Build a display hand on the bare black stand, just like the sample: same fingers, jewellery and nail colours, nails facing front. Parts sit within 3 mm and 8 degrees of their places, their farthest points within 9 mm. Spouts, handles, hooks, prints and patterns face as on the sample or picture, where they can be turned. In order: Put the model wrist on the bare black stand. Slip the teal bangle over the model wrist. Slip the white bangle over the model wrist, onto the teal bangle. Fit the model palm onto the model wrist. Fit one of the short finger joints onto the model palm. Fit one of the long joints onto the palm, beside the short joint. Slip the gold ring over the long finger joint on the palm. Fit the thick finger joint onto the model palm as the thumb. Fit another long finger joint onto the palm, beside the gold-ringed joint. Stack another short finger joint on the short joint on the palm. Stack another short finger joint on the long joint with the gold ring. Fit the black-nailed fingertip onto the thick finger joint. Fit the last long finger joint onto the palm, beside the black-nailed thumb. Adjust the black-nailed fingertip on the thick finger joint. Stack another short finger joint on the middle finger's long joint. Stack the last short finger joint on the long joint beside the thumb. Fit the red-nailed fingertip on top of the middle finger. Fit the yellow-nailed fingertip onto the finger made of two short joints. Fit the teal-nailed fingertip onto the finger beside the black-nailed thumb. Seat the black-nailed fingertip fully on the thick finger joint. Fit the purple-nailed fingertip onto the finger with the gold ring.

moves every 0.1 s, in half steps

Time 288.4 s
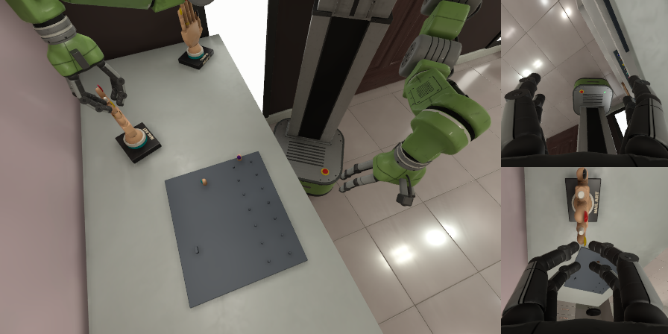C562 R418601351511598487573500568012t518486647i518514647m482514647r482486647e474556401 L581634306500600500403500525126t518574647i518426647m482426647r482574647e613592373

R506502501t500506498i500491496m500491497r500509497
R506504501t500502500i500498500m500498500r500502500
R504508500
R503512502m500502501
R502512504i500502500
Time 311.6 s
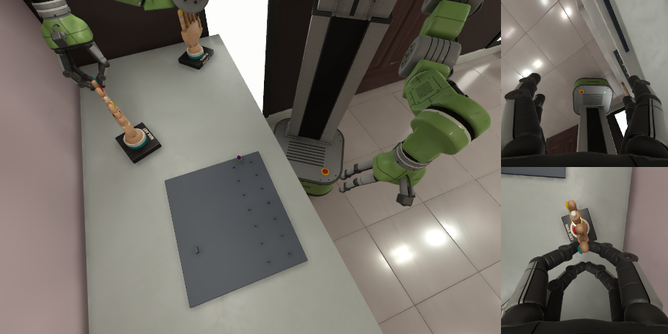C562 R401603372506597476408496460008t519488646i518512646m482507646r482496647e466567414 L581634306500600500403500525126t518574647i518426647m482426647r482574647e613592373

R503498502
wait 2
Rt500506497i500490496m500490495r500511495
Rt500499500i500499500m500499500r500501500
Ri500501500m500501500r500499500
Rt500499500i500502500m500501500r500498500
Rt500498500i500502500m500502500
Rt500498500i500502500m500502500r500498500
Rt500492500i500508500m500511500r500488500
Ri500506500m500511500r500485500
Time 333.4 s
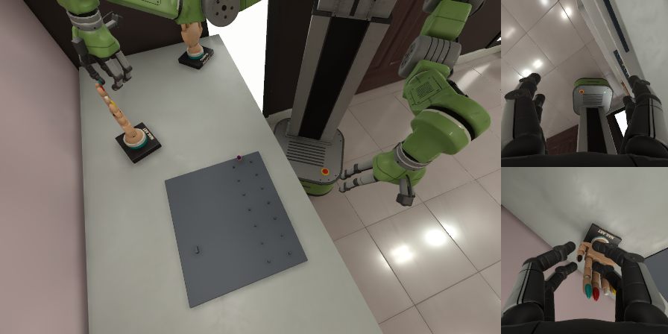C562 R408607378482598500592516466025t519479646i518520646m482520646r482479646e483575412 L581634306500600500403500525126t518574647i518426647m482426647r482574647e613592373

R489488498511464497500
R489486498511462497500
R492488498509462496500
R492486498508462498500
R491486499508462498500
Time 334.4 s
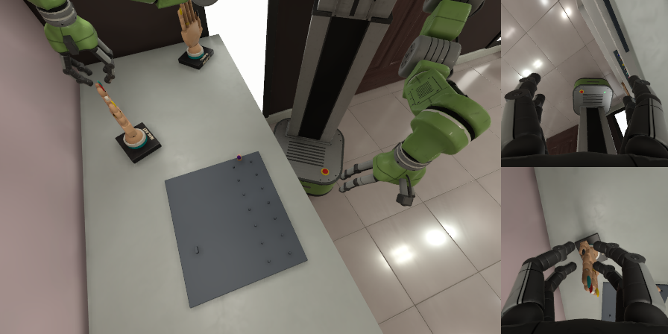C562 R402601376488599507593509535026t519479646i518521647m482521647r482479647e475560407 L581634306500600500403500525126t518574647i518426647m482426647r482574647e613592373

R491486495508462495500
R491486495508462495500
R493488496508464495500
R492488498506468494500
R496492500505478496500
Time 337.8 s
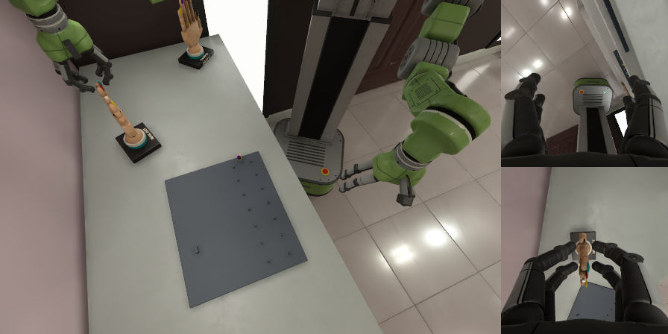C562 R403600369491599511576500565021t519481646i518518647m482518647r482482647e474553402 L581634306500600500403500525126t518574647i518426647m482426647r482574647e612593373

Rt500504500i500495500m500495500r500505500
Rt500504500i500495500m500495500r500505500
Rt500504500i500495500m500494500r500505500
Rt500504501i500495500m500494500r500505500
R503498502498500499500t500504501i500495500m500500499r500500499
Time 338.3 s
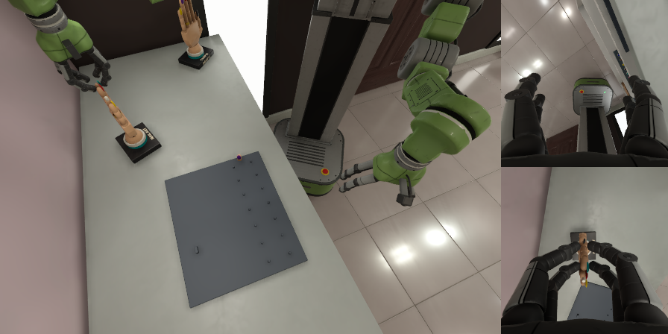C562 R403600369491599510576500565008t519487647i518511647m482514648r482485647e474553402 L581634306500600500403500525126t518574647i518426647m482426647r482574647e612593373

R503498502495500497500t500505500i500495500m500500499r500500499
R500500504491500495500t500506500i500495500
R497500505488500493500t500506500i500495500
R497500505485500491500t500501499i500498499m500497499r500502499
R497500505485500491500t500504497i500493496m500491497r500509497
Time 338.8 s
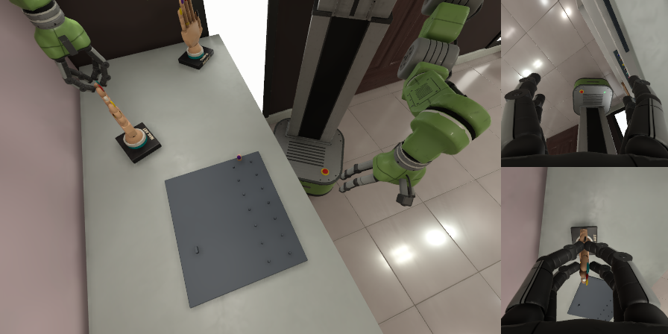C562 R402601369498600501576501564000t519493647i518507647m482515647r482485646e471552405 L581634306500600500403500525126t518574647i518426647m482426647r482574647e612593373

R497498505484500493500t500504496i500492495m500490496
R500498504487500495500t500510495i500485492m500483493r500516493
R500498504491500495500t500504499i500494498m500492497r500508498
R502496504495500497500t500501500i500498500m500496499r500504499
R503496502
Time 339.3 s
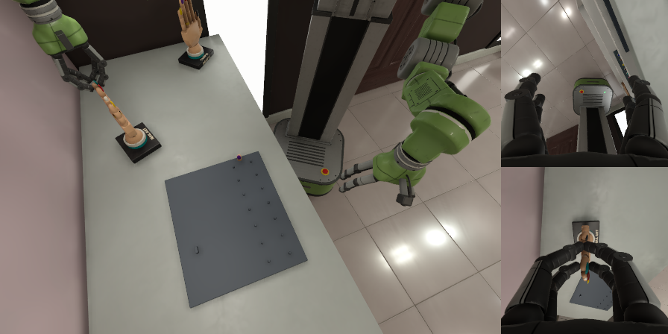C562 R401601370502600492576503564000t519493646i518506646m482513647r482485647e469552408 L581634306500600500403500525126t518574647i518426647m482426647r482574647e612593373

Rt500501499i500498499r500505498
Rm500495498
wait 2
R504498505495500501500
R506498506491500504500t500502499i500497498
R508498507485500505500
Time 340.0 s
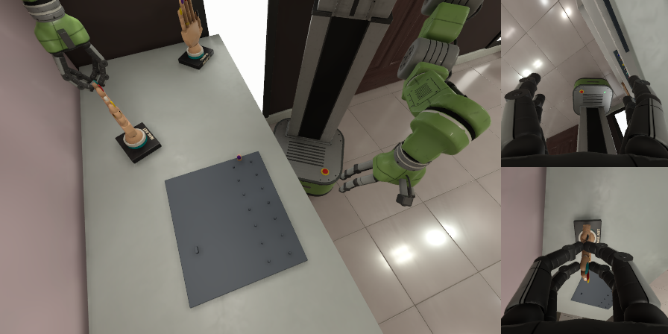C562 R401601370500599488576508564000t519492646i518506646m482513646r482485647e469554409 L581634306500600500403500525126t518574647i518426647m482426647r482574647e612593373

R506500506483500506500i500497499
R504502505488500505500
R502502504
R503504502
hold
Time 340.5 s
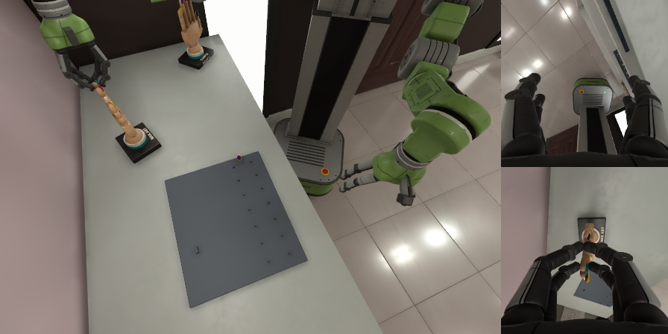C562 R401602370498598481576514563000t519492646i518506646m482513646r482485646e471560412 L581634306500600500403500525126t518574647i518426647m482426647r482574647e612593373

hold
R503502502
hold
hold
hold
R503500502502500497500
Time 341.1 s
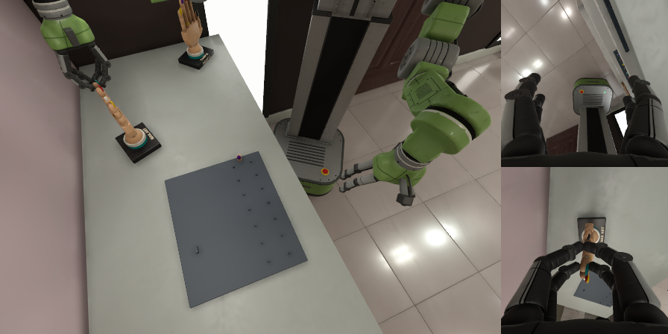C562 R401602370498598481576514563000t519492646i518506646m482513646r482485646e471560412 L581634306500600500403500525126t518574647i518426647m482426647r482574647e612593373

R502500501503500495500
R502500501505500496500
R503500502505500496500
hold
R503498502
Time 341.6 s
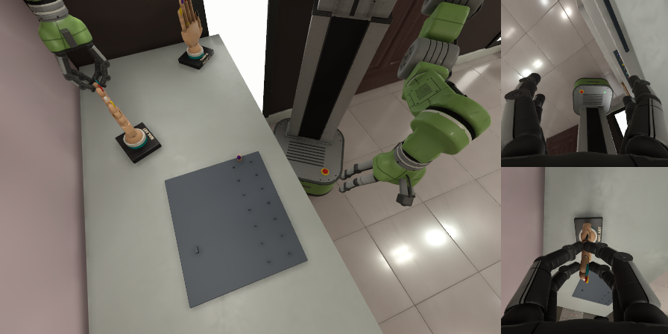C562 R401602370502599484577509564000t519492646i518506646m482513646r482486646e470557411 L581634306500600500403500525126t518574647i518426647m482426647r482574647e612593373

hold
hold
hold
hold
hold
R502500501
hold
hold
hold
Rm500485494r500515494
hold
hold
Rm500486494
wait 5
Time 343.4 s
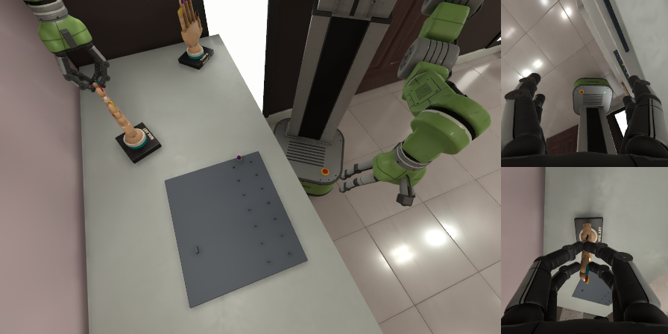C562 R401602370502599484577509564000t519492646i518506646m482512646r482486646e469557411 L581634306500600500403500525126t518574647i518426647m482426647r482574647e612593373

R502500504492500498500
R501502505484500495500
R500502507476500493500
R500504507474500494500
R500504507481500496500
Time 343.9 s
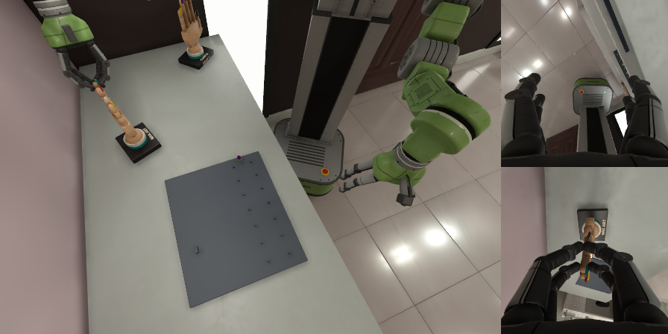C562 R401603371506594468577516561000t519492646i518506646m482512646r482486646e468560416 L581634306500600500403500525126t518574647i518426647m482426647r482574647e612593373

R502506504
R503506499497500501500
R503506499
R503506502
hold
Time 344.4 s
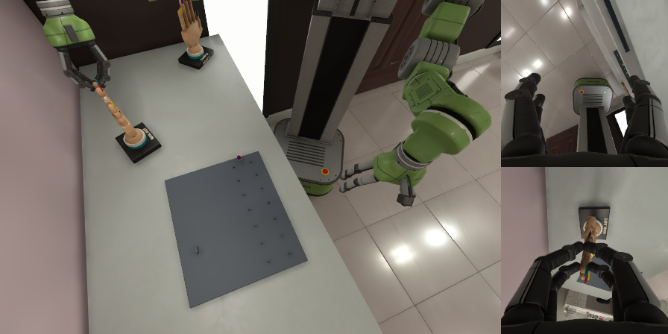C562 R401604371506594465577517561000t519492646i518506646m482512645r482486646e468561417 L581634306500600500403500525126t518574647i518426647m482426647r482574647e612593373

hold
hold
hold
R503502502
R504500500
R504498498
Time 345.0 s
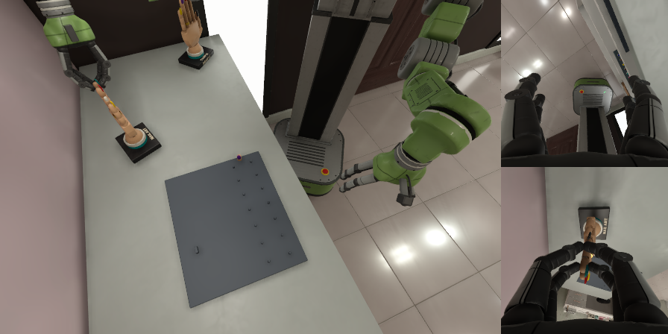C562 R401604371506594465577517561000t519492646i518506646m482512645r482486646e468562418 L581634306500600500403500525126t518574647i518426647m482426647r482574647e612593373

R505498496
R505498496
R505498496
hold
hold
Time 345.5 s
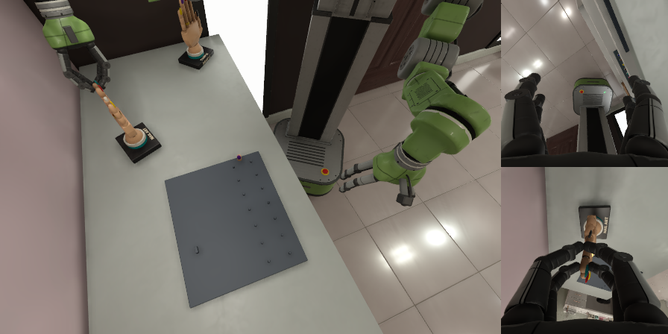C562 R401604370506594466577517561000t519492646i518506646m482512646r482486646e468561417 L581634306500600500403500525126t518574647i518426647m482426647r482574647e612593373

hold
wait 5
R503500502
R502500504
R502502504
R503504502
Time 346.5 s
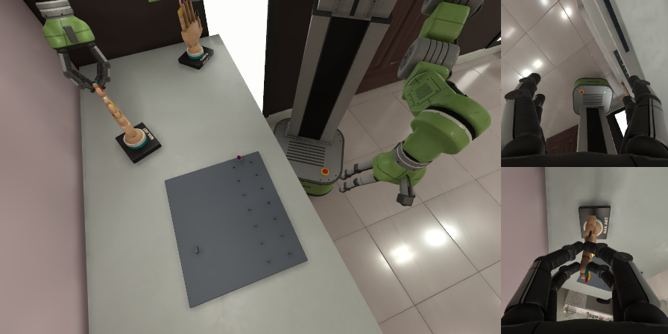C562 R401604370506594466577517561000t519492646i518506646m482512646r482486646e468561417 L581634306500600500403500525126t518574647i518426647m482426647r482574647e612593373

R503506502
hold
R502506501
R502506501
hold
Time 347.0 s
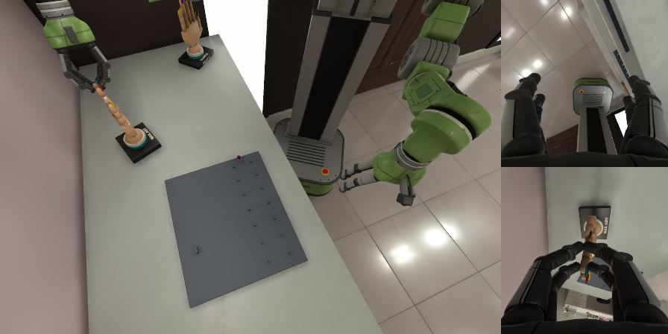C562 R401604370506594465577517561000t519492646i518506646m482512645r482486646e468561417 L581634306500600500403500525126t518574647i518426647m482426647r482574647e612593373

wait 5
R503506502
hold
R503508502
hold
R503508502
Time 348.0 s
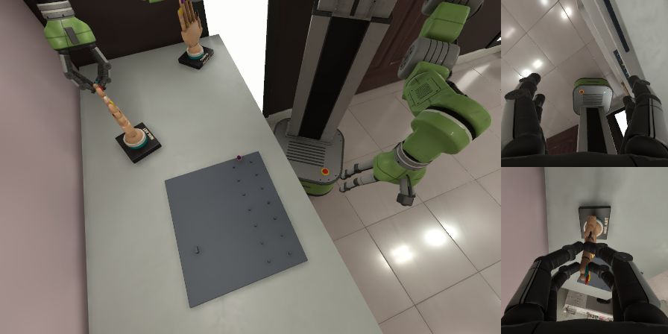C562 R401605370506594465577517561000t519492646i518506646m482511645r482486646e468562417 L581634306500600500403500525126t518574647i518426647m482426647r482574647e612593373

hold
hold
hold
hold
hold
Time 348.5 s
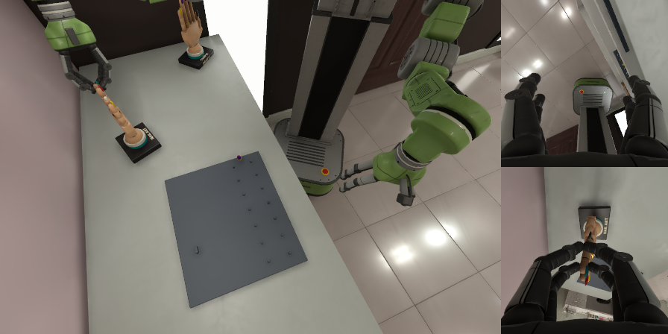C562 R401605370506594465577517561000t519492646i518506646m482511645r482486646e468562417 L581634306500600500403500525126t518574647i518426647m482426647r482574647e612593373

hold
hold
hold
Rt500501500i500499500m500493498r500508498
Rt500499500i500499500m500499500r500501500
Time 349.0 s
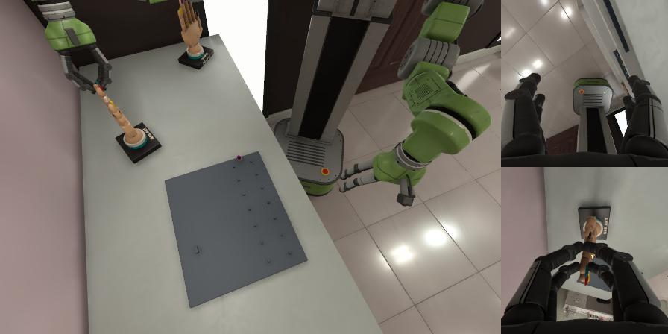C562 R401605370506594465577517561000t519492646i518506646m482511645r482485646e468562417 L581634306500600500403500525126t518574647i518426647m482426647r482574647e612593373

Ri500501500m500501500r500499500
Rt500498500i500502500m500502500r500499500
Rt500498500i500503500m500503500r500498500
Rt500497500i500503500m500503500r500497500
Rt500493500i500510500m500507500r500494499
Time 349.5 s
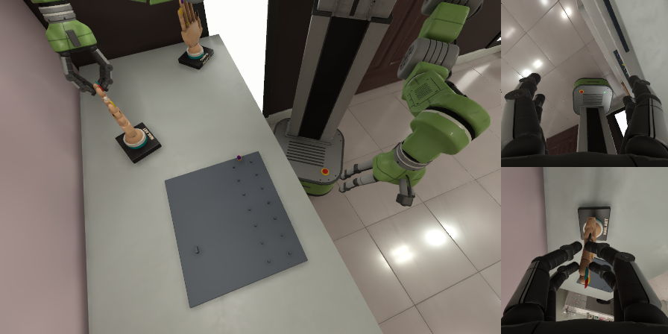C562 R401606370506594466577517561004t519489646i518509646m482515646r482482647e469562417 L581634306500600500403500525126t518574647i518426647m482426647r482574647e612593373

Rt500493501m500505501r500496500
Ri500508500m500503501r500498500
Rm500500501r500501501
R502488501r500502500
R503470502t500499500r500502500
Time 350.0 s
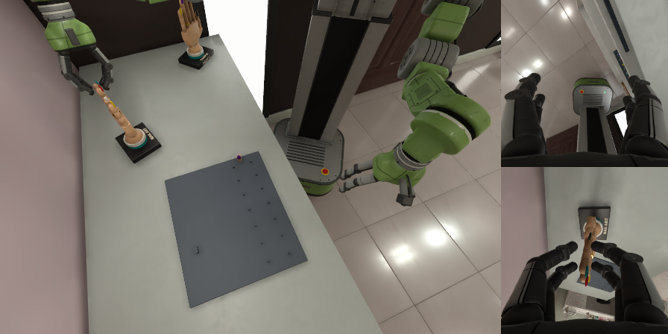C562 R401604370506594466577517561019t519483647i518518646m482518647r482480647e468562417 L581634306500600500403500525126t518574647i518426647m482426647r482574647e612593373

R503458502503500502500
R504460500511500504500
R505470499521498508500
R505484499529496510500
R505490499532496512500
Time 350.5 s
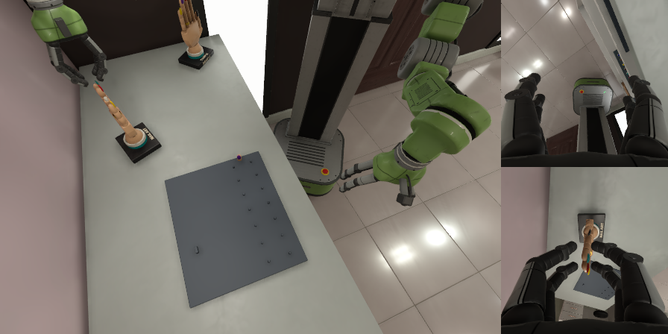C562 R401597370501598482575511565020t519482647i518518646m482518647r482481647e469556413 L581634306500600500403500525126t518574647i518426647m482426647r482574647e612593373

R505492499534496513500
R505492499534496513500
R504490500532496512500
R506492501524496510500
R506496501515498506500
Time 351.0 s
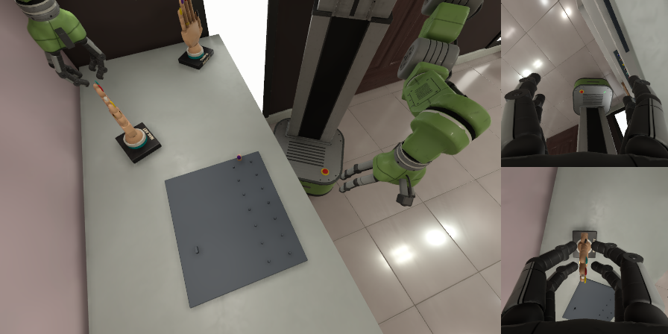C562 R401596370491599508572501569020t519482647i518518646m482518647r482481647e472550404 L581634306500600500403500525126t518574647i518426647m482426647r482574647e612593373

R503496502510498503500
hold
R503498502500500500500
hold
hold
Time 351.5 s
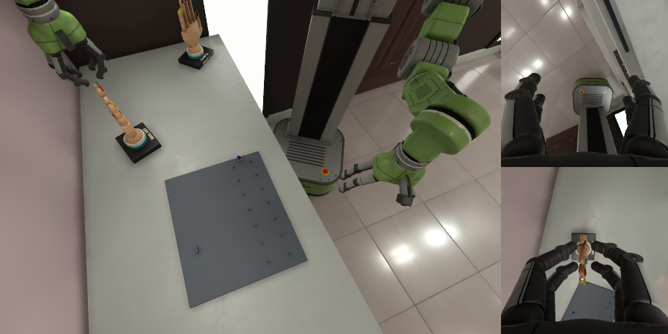C562 R401596370491599510572500569020t519482647i518518646m482518647r482481647e472550403 L581634306500600500403500525126t518574647i518426647m482426647r482574647e612593373

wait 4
Rt500506500i500496501m500495500r500505500
R503500502
R503502502t500506500i500496500m500495500r500505500
R504504505t500504500i500495500m500495500r500505500
R504504505499502502500t500504498i500494498m500495498r500505498
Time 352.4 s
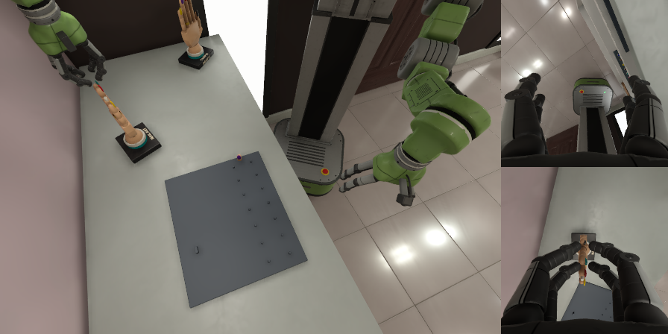C562 R401597370491599510572500569009t519489647i518514647m482513647r482487647e473550403 L581634306500600500403500525126t518574647i518426647m482426647r482574647e612593373

R502506504t500510495i500485494m500486494r500514494
R503510502t500502499i500498499m500498499r500502499
R504512500t500497502i500502502m500502502r500499502
R507514500t500496502r500496503
R507514500m500503502r500495504
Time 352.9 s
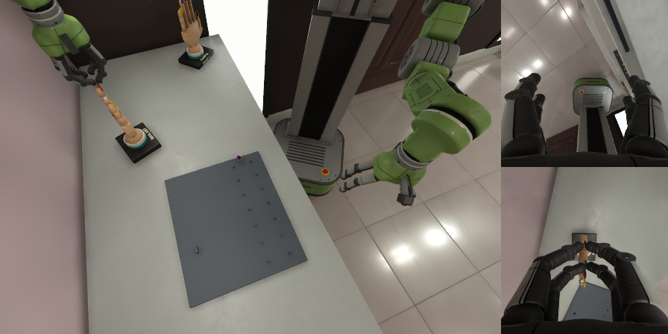C562 R402598370490599509573501569004t519490646i518510646m482511647r482494643e473552403 L581634306500600500403500525126t518574647i518426647m482426647r482574647e612593373

R504516500503500499500r500493505
R503520499r500491505
Rm500499499r500489506
Rr500486507
Rr500491504
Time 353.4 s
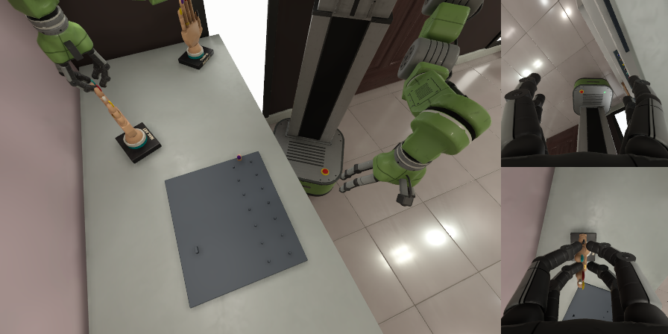C562 R402601369490599510573500569005t519490646i518511647m482511647r482488648e473553403 L581634306500600500403500525126t518574647i518426647m482426647r482574647e612593373

hold
hold
Rr500504497
Rr500506496
Rr500506497
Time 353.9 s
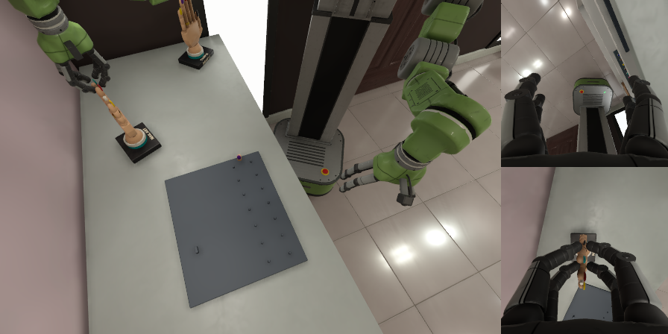C562 R402601370490599510573500569005t519490646i518511647m482510646r482486648e473553403 L581634306500600500403500525126t518574647i518426647m482426647r482574647e612593373

hold
Rt500497500i500503499m500503500r500499499
Rt500491500i500509499m500509500r500492499
Rt500488500i500512500m500512500r500487500
Rr500490500
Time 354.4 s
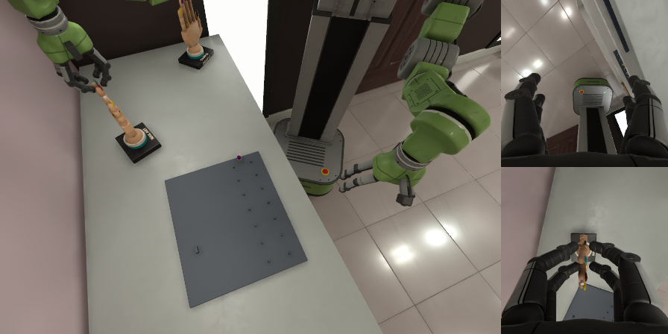C562 R402601370490599511573500569019t519482646i518517646m482517646r482482646e473553403 L581634306500600500403500525126t518574647i518426647m482426647r482574647e612593373

hold
hold
R503496502
R503488502
R503476502
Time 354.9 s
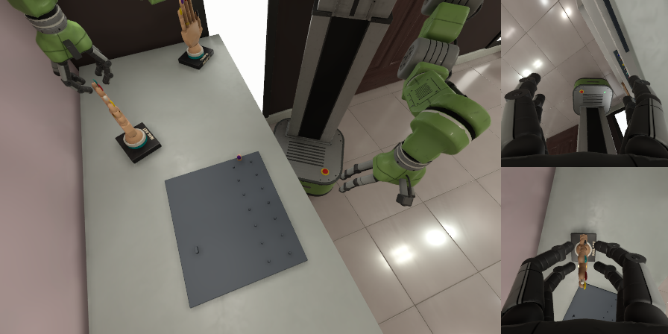C562 R402600370490599511573500569029t519477646i518522647m482523646r482477646e473553403 L581634306500600500403500525126t518574647i518426647m482426647r482574647e612593373

R503466502
R505464503
R505472503
R502484504
R502492504
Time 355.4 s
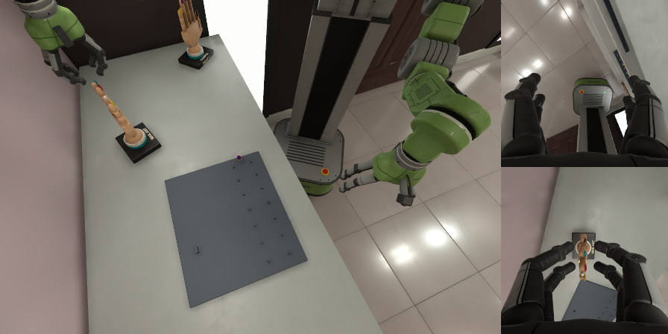C562 R402594370490599510573500569029t519477646i518522647m482523646r482477646e473549402 L581634306500600500403500525126t518574647i518426647m482426647r482574647e612593373

R503496502
hold
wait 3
R505500499494500494500
R509502493487502487500
R509504489480502483500
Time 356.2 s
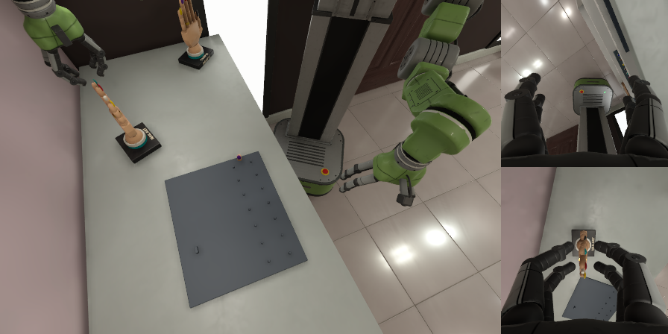C562 R402594369494600506573500568029t519477646i518522647m482523646r482477646e471548403 L581634306500600500403500525126t518574647i518426647m482426647r482574647e612593373

R511506486476504478500
R513506487474504477500
R512506488477504480500
R508514495486502489500
R505520499
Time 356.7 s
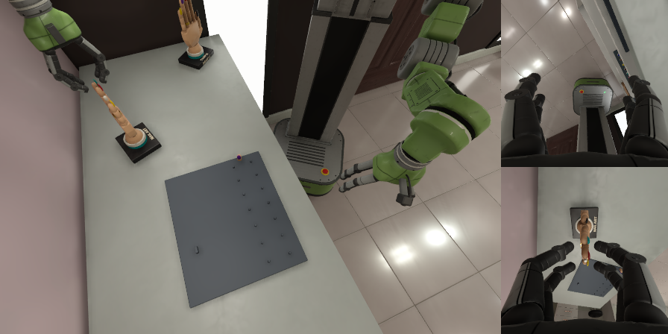C562 R404597365511599487575500566029t519477646i518522647m482523646r482477646e466547406 L580634306500600500403500525126t518574647i518426647m482426647r482574647e612593373

R506526501
R504524500500500500500
R503520502
R502512504
hold
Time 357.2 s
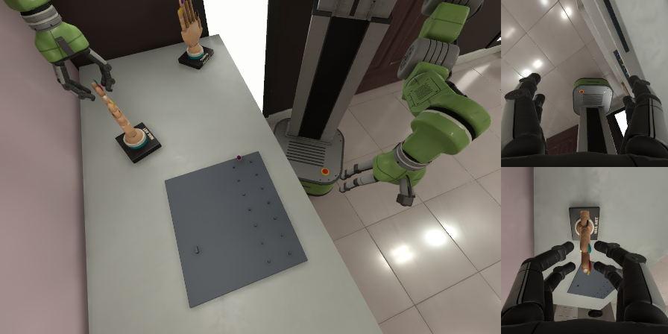C562 R405603364512598487575500566029t519477646i518522647m482523646r482477646e467551407 L581634306500600500403500525126t518574647i518426647m482426647r482574647e612593373

hold
hold
hold
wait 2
R505496503
hold
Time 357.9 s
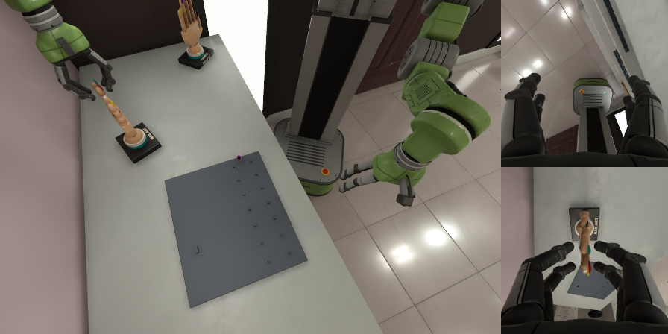C562 R405603365511599487575500566029t519477646i518522647m482523646r482477646e467551407 L581634306500600500403500525126t518574647i518426647m482426647r482574647e612593373

hold
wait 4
Rt500512499i500491499
Rt500518494i500488496
Rt500518494i500488496
Rt500518492i500488495
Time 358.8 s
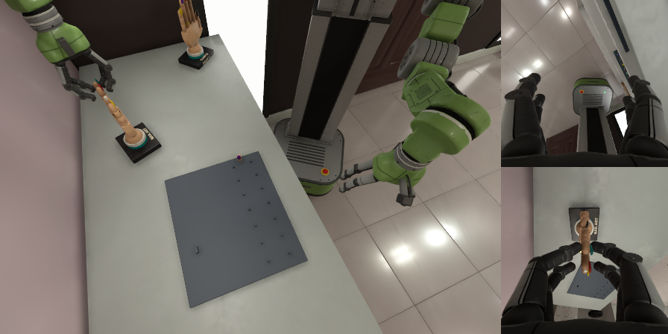C562 R405603365511598487575500566010t519490643i518516645m482523646r482477646e467551407 L581634306500600500403500525126t518574647i518426647m482426647r482574647e612593373

Rt500516494
Ri500487495
Rt500511495i500485494
Ri500483493
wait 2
R505496499502500501500
R507498497502500504500
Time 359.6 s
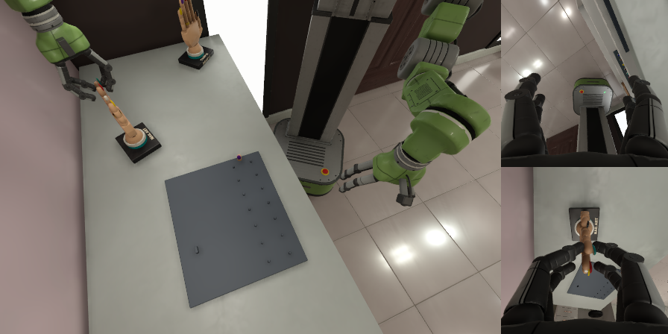C562 R405603364511599487575500566009t519494644i518519646m482523646r482477646e467551407 L581634306500600500403500525126t518574647i518426647m482426647r482574647e612593373

R508498495506500506500
R509498493508500507500
R510498492507500509500
R509498493507500509500
R509500493506500506500
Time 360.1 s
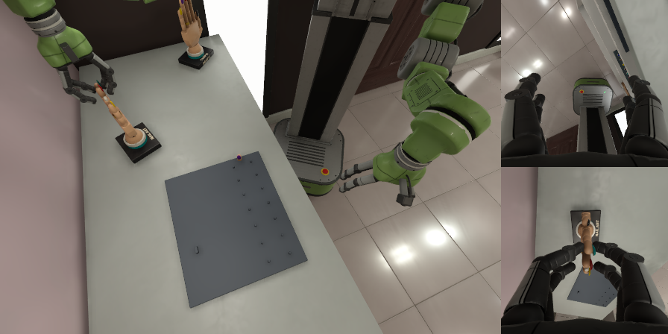C562 R406603362505600493575501566009t519494644i518518646m482523646r482477646e470553404 L581634306500600500403500525126t518574647i518426647m482426647r482574647e612593373

R506500494504500505500
R504502498502500504500
R504502500
hold
hold
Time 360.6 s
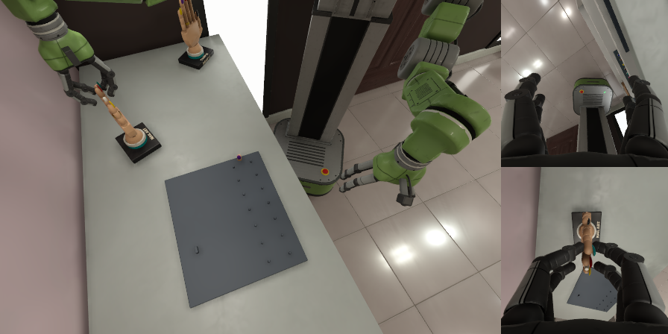C562 R406604361502600495575501566009t519494644i518518645m482523646r482477646e471554403 L581634306500600500403500525126t518574647i518426647m482426647r482574647e612593373

hold
hold
hold
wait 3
R503502502502502497500
R501502503503506495500
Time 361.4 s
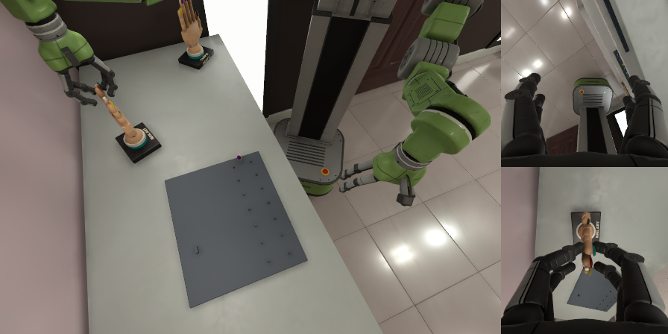C562 R406604361504600496576500565009t519494644i518519645m482523646r482477646e470553402 L581634306500600500403500525126t518574647i518426647m482426647r482574647e612593373

R501502503504510493500
R501502503506512494500
R499502502506510494500
R502502501503508495500
R503500502501506498500
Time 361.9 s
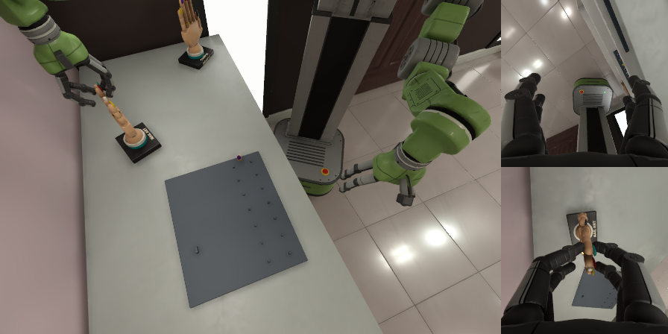C562 R405604361509600500581493558009t518494643i518519645m482523646r482477646e467546400 L581634306500600500403500525126t518574647i518426647m482426647r482574647e612593373

hold
hold
hold
hold
hold
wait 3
